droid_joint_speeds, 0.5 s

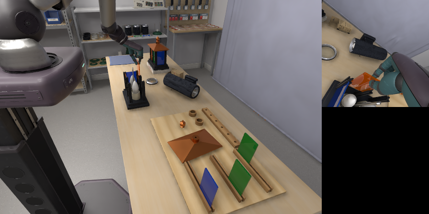R joints -52 60 32 91 87 -60 -53, 313 494 220, 8 -3 -100, 98 16 7, 0, tips 15 40 125, 16 55 126, 6 45 64, -10 42 57, -21 41 52. Torso joints 843. Base. Camera 367 -487 578, 7 82 -56, 100 -8 1

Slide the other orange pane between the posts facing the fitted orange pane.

[-0.06, 0.25, -0.09, -0.11, -0.16, 0.05, 0.16, 1.00, 0.000, 0.000, 0.000, 0.000, 0.000, 0.000, 0.000, 0.000, 0.000, 0.000, 0.000, 0.000, 0.000, 0.000, 0.000, 0.000, 0.000, 0.000, 0.000]
